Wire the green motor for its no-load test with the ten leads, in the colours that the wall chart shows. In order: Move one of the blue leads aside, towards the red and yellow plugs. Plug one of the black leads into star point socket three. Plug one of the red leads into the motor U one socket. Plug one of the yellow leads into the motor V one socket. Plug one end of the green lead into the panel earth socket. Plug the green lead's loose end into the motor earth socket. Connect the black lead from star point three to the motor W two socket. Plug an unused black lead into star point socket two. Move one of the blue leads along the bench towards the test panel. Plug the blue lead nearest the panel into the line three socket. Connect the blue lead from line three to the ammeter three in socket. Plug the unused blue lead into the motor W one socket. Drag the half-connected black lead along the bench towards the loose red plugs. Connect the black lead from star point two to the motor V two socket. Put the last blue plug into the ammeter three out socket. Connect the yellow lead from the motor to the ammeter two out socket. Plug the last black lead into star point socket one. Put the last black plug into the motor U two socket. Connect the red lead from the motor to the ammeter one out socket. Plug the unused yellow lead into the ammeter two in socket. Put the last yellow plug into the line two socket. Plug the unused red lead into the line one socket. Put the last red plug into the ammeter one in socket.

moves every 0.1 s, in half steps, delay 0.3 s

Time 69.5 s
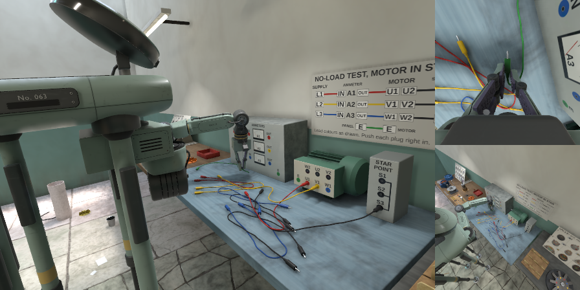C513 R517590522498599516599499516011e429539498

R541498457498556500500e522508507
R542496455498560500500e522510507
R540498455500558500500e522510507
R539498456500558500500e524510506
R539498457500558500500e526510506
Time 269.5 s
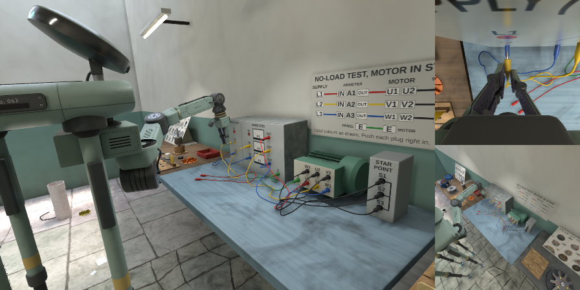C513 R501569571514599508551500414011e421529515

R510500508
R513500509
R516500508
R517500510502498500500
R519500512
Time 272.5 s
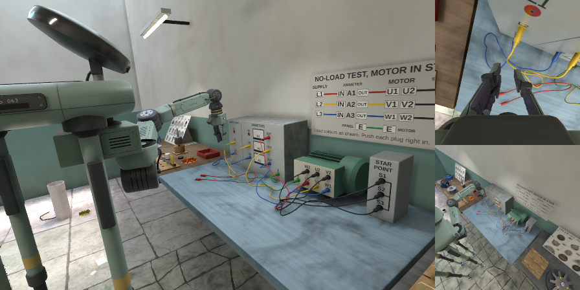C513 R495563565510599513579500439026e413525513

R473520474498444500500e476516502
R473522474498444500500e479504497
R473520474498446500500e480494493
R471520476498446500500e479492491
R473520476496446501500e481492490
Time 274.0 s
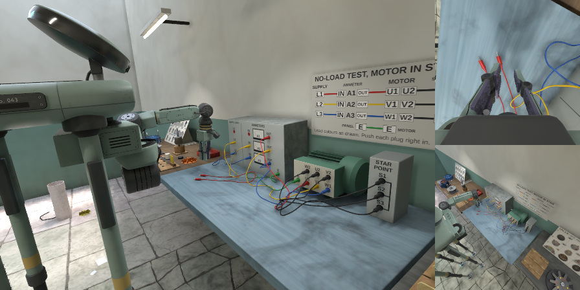C513 R471581543491599507556500583026e393527508

R483530498500488500500e486502493
R488524501
R494514501
hold
hold
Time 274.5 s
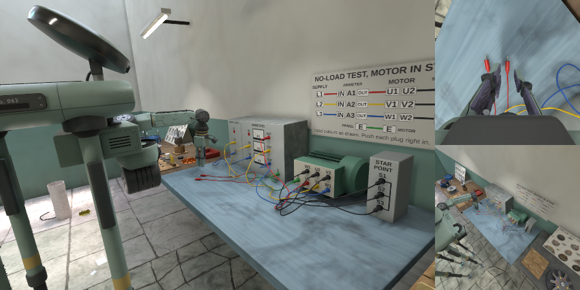C513 R466588540490599504535500594026e388528506

hold
R506516499
R513534495
R517544494
R515542494
R511534495
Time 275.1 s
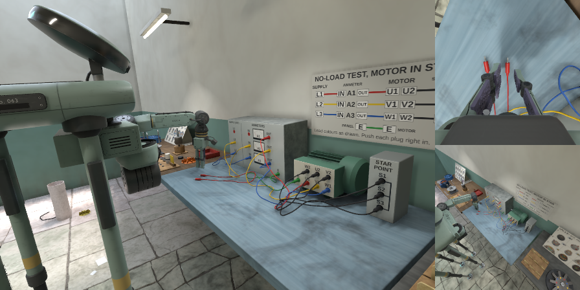C513 R466590540490599504535500594026e387529506

R505528497
R502522500
R502518500
R502512500
hold
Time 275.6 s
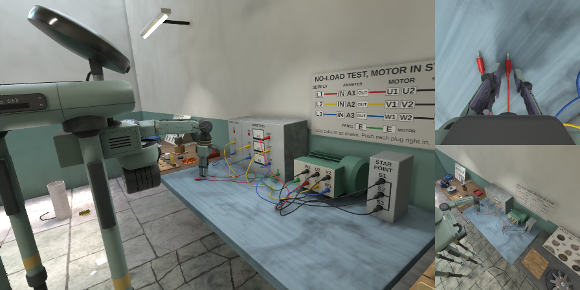C513 R469601539490599504535500594026e389534509

R500504500500500500474
hold
hold
hold
hold
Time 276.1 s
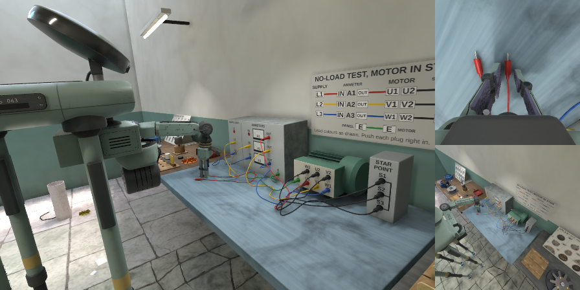C513 R469603539490599504535500594026e389535510

hold
hold
hold
hold
hold
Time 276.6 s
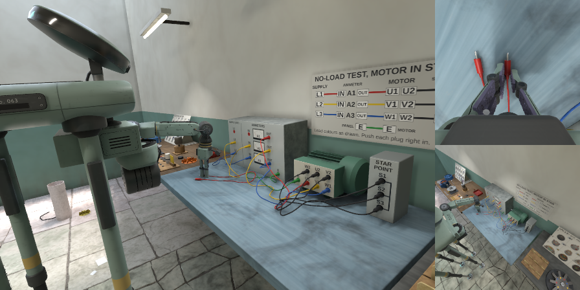C513 R469603539490599503535500594011e389536510

R503484505500506500500e503486497
R506464507500512500500
R506450507500516500500
R506448507500516500500
R506458507500512500500
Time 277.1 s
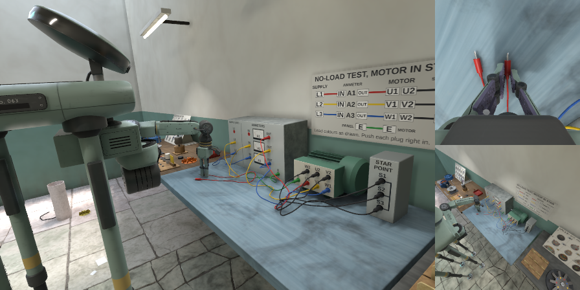C513 R470601540490599504538500592011e390534510

R505472505500510500500
R502488501
hold
hold
R503492505500510500500
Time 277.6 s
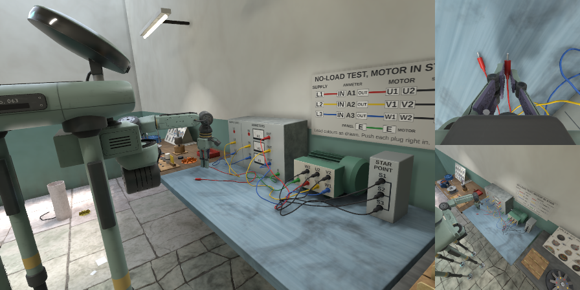C513 R471590541491599505549500587011e391531509

R509482512500524500500e511492502
R516474517500536500500
R522466521500546500500
R524460523500554500500
R525458525502556500500e522494507
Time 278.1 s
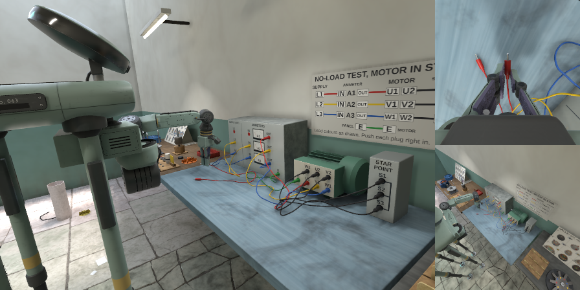C513 R473587543491599506559500581011e392530509

R525458527502558500500e522492505
R523458527500556500500e524496506
R523458527500558500500e524498506
R525458527502558500500e526496506
R525460525502556500500e526496506
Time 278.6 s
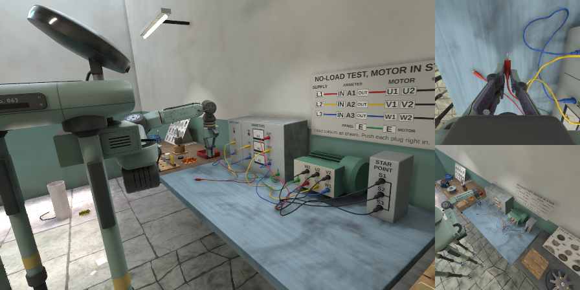C513 R479576549496599509591500541011e398529511

R525458525500558500500e531496507
R525458525500558500500e532496506
R525458527502558500500e534494506
R525460527502556500500e536494504
R525460527502556500500e540492503
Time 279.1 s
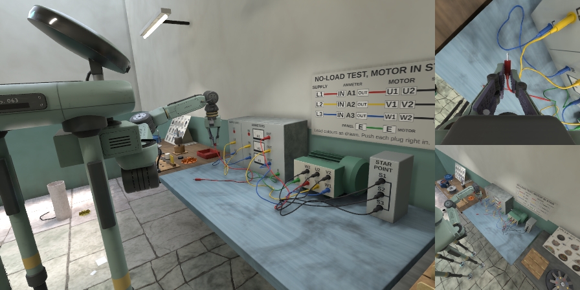C513 R486565556501600510599500487011e406528513

R525458527502558500500
R523458527502558501500
R523462525502552500500
R524470523500546500500
R528490522500534500500
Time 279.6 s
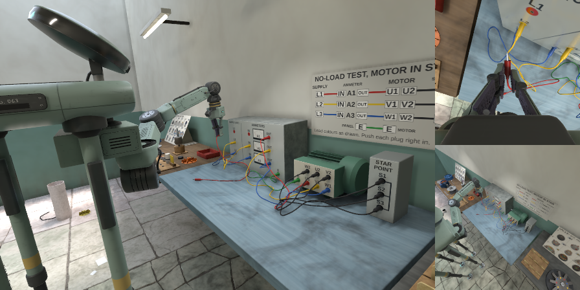C513 R493553564507599508578500438011e417526514

R532510523502524501500
R528520522502512501500
R520520516502504500500
hold
R502504501
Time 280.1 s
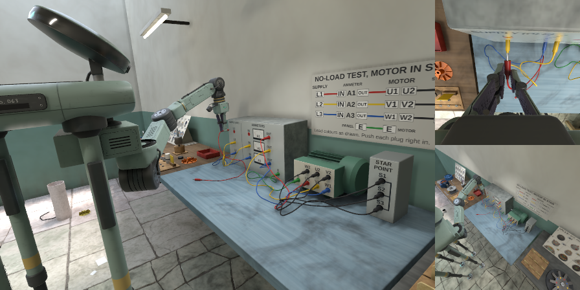C513 R500550570509599505553500415011e431526514

R500500500
hold
hold
R502504501e502496500
R507508504e506498499
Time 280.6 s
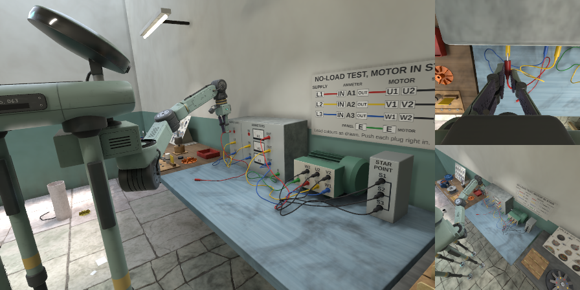C513 R502552571509599506553500415011e434527514

R510508506e510500500
R512504505
R512500505
R512500507
R515500511
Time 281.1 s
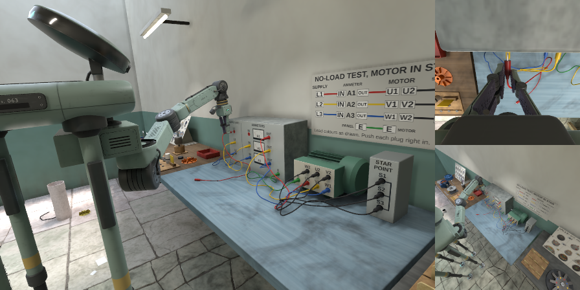C513 R504553572509599506553500415011e435527514

R517500512
R517500512
R517500510
R515502509
hold
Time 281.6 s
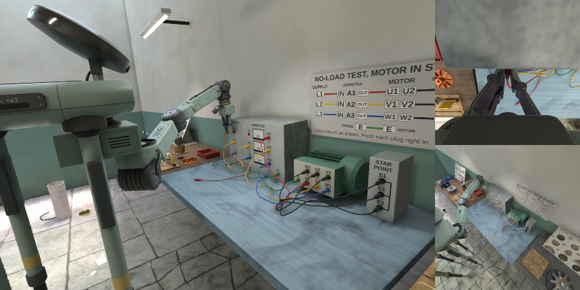C513 R507553574509599505553500415011e442527513

hold
R503502503
R498502499
hold
R498500499
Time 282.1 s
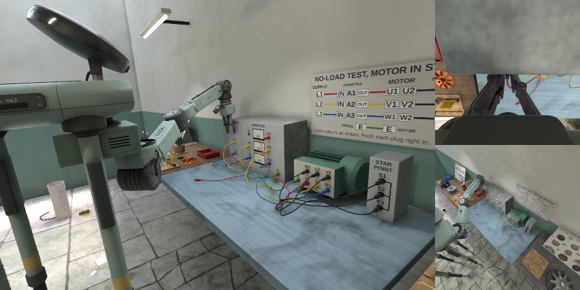C513 R508553575508600505553500415011e445527512

hold
hold
R498500499500500500515
hold
hold
hold
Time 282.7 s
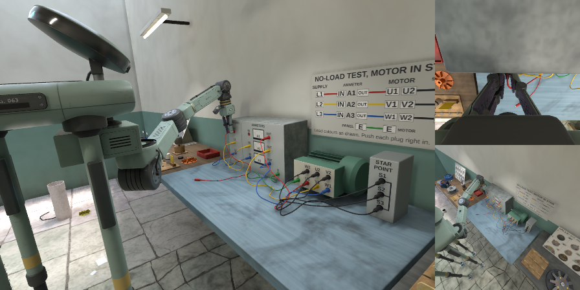C513 R508553575509599506553500415011e442527513

hold
hold
R493490496
R483472490
R468462479500492500500
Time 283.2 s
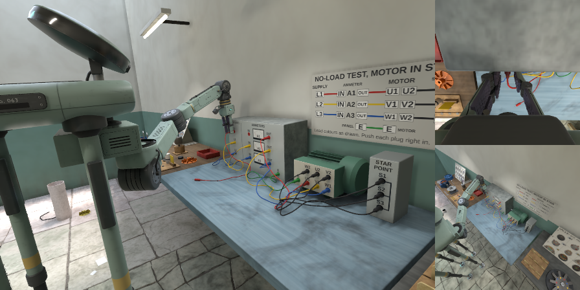C513 R508553575509599506553500415026e442527513

R457464467500480500500e438478499
R453482460500466500500e422484501
R458510457498452500500e422498501
R462528456498442500500
R463534458498440500500
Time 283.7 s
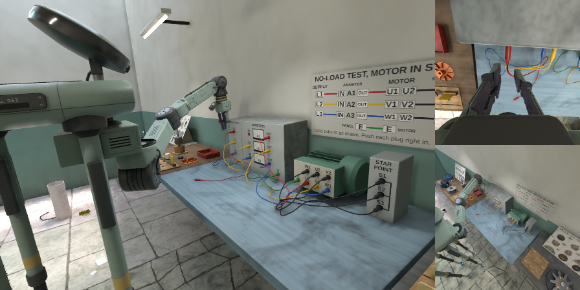C513 R501547570509599507559501419026e433524513

R463534458498442499500
R463536458498440499500e440502492
R463538458498440500500e446498489
R465538457498440500500e454498489
R462542456498440500500e454500489
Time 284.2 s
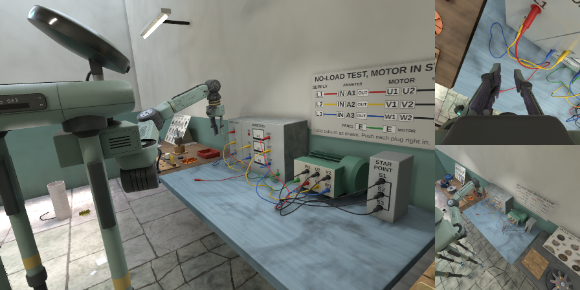C513 R492552560505599511588501453026e413525513

R462542456498440500500e455500486
R463540458498440499500e457500486
R463538460498440499500e461496485
R463538458498442500500e463494482
R463538458498442500500e465496482
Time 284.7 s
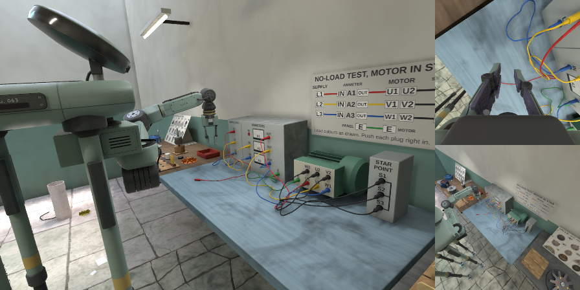C513 R480563547498599512599500513026e399524509

R463538458498440500500e465514490
R465538459498440500500e466528496
R466538461498442500500
R466536461498446500500
R470534468500456500500
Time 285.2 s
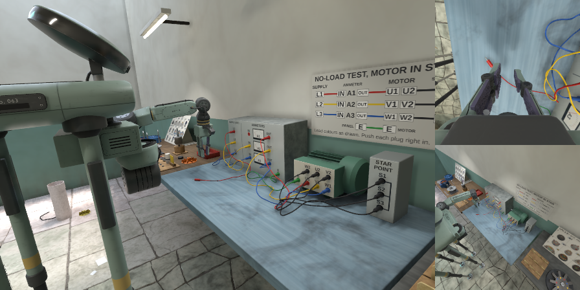C513 R470574535493599509577500564026e388525505

R472536478500466500500
R477536489498478500500
R484532500
R490522502500498498500
R496510501
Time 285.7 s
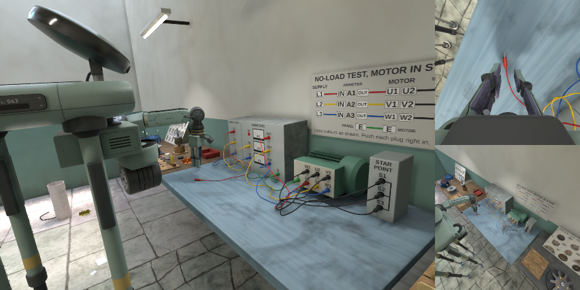C513 R462583526490599505543500590026e380528502

hold
R500500500
hold
hold
R506516499
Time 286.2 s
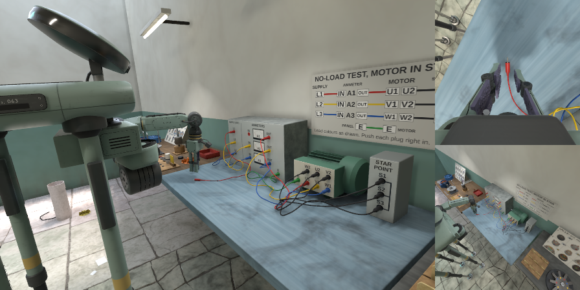C513 R459589526491600504536500593026e377530501

R513534495500498502500e511504510
R517544494e514508513
R515542494500498500500e512514514
R511536495e509514510
R506526499
R502522500
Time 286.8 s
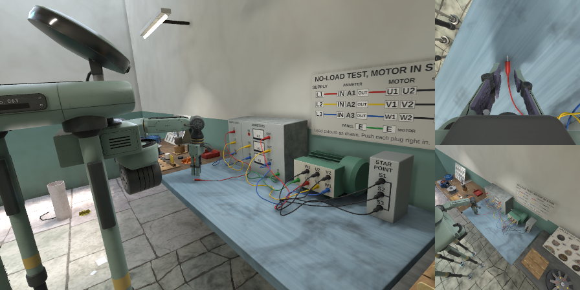C513 R461594525490599504536500593026e379532503

R502518500
R500512500
R500504500
R500504500500500500474
hold
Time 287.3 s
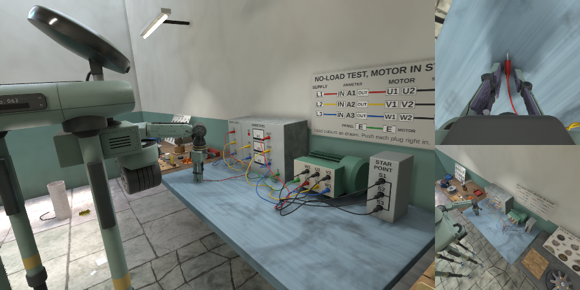C513 R463603525490599503535500594026e381535505

hold
hold
hold
hold
hold
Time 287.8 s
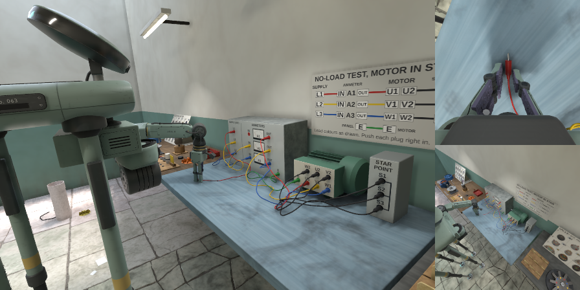C513 R463603524490599503535501594016e380535505

hold
hold
hold
R505484503502504500500
R510466506502510500500
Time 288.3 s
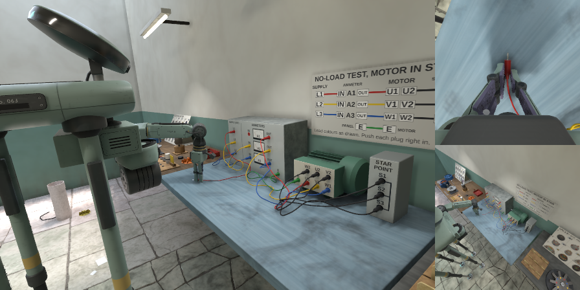C513 R463603524490599503535501594011e381535505

R514452505500516500500
R513450503500518500500
R511458503500514500500
R507472502500508502500
R504486501500504500500
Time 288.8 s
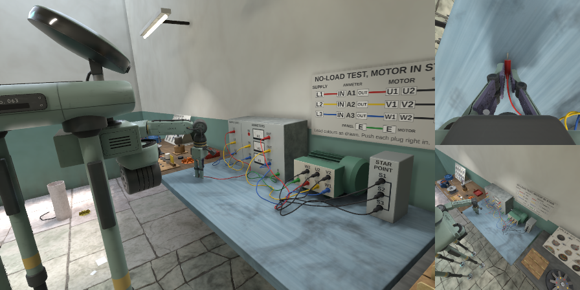C513 R465597525491599504542500591011e382533505

R502496500500502500500
hold
R500500500
R500498500500502500500
R509492502500510500500e506492501
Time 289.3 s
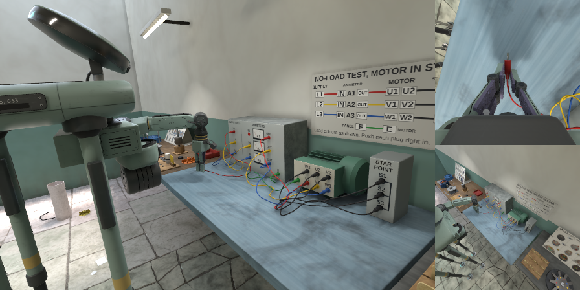C513 R466590526491599505548500588011e383531505

R518484506500522500500
R529474509500536500500
R538466511500546500500
R544460512500552500500
R548458511500558500500e539494515
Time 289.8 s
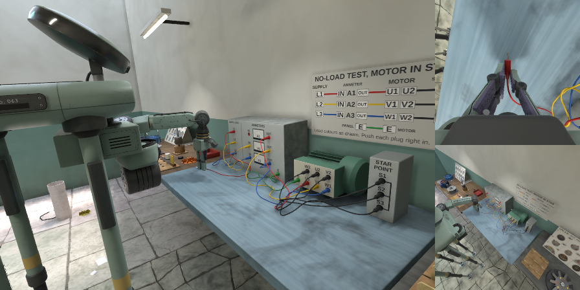C513 R469587526491599506559500581011e385530506

R547458513500558500500e538492513
R547458513500558500500e538496513
R547460513500558500500e538498513
R547458513502558500500
R547458513502556500500
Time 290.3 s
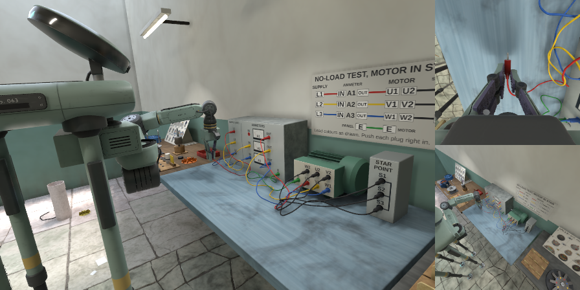C513 R481576530495599509591501541011e395529510

R547460513500556500500
R547458513500558500500e543496508
R547458513500558500500e545492506
R546458511500558500500e544492504
R547458513502558500500
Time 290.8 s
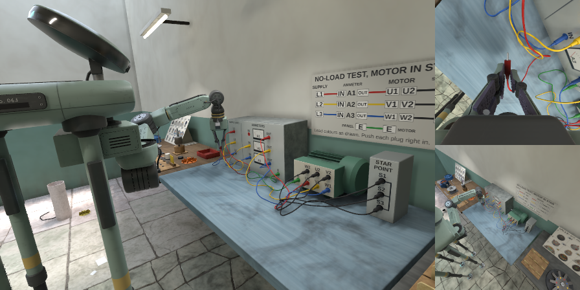C513 R494565533501599510599500488011e407529513

R547458513502558500500
R547458513500558500500
R542464512500552498500
R538470513501546498500e544490495
R539490517502534500500e542494496
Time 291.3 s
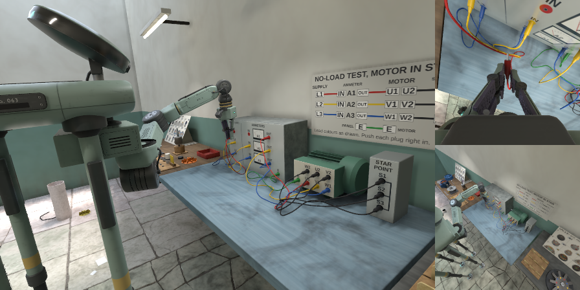C513 R507553537506600508578500437011e420527515

R542510519502522500500e541502498
R533522517502512500500
R522520513
R510510506
R502504501
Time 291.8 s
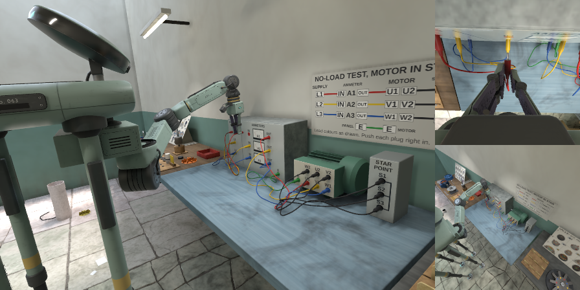C513 R518550541508600505553500415011e433526514

hold
hold
hold
R502504501500500498500
R505508505
R508506506
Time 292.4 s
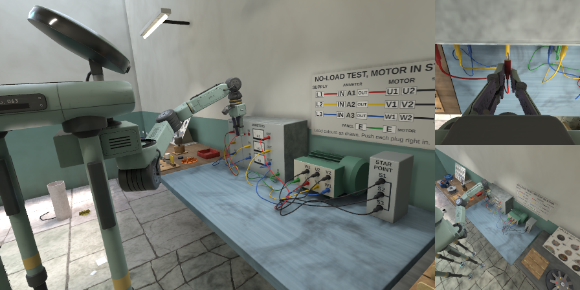C513 R520552542509599506553500415011e435528514

R512502505
R512500505
R512500507
R515500511
R517500510
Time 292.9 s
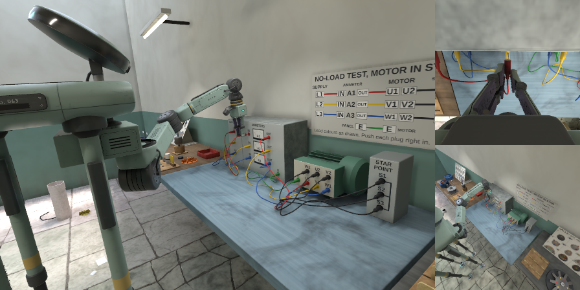C513 R521553544510599506553500415011e437529514

R517500510501500498500
R517500510
R515500509
hold
hold
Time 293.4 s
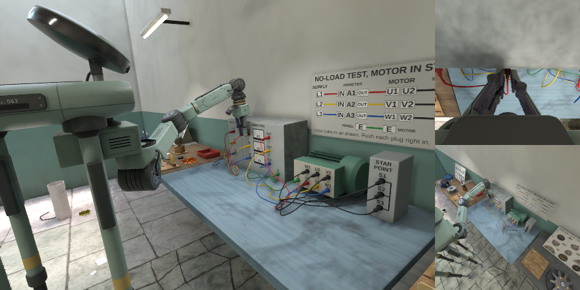C513 R525553546509599505553500415011e442529513

R502500501
R498500499
R498500499
R498500499
hold
